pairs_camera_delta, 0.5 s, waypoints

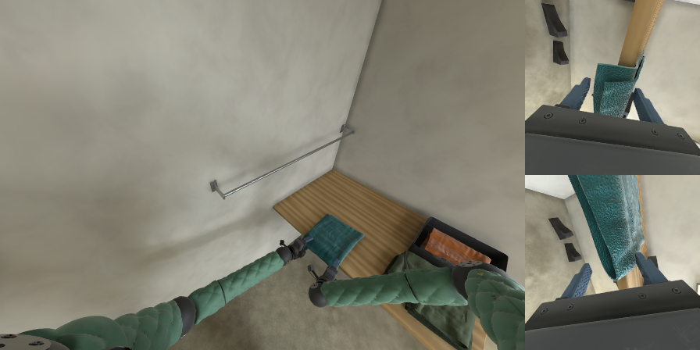R 369 479 913, 61 -17 77, 26 -88 -40, 79. L 265 399 1021, 77 -6 63, 26 -88 -40, 76. Base. Head 9 37. Camera 1705, 0 -79 -61

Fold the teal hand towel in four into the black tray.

R: position x=+0 y=-12 z=-9 rotation rx=-0.1 ry=+0.1 rz=-0.1 grip=-43 | L: position x=-2 y=-13 z=-12 rotation rx=-0.1 ry=-0.1 rz=+0.0 grip=-40 | base forward=+0 left=+0 turn_left=+0.0
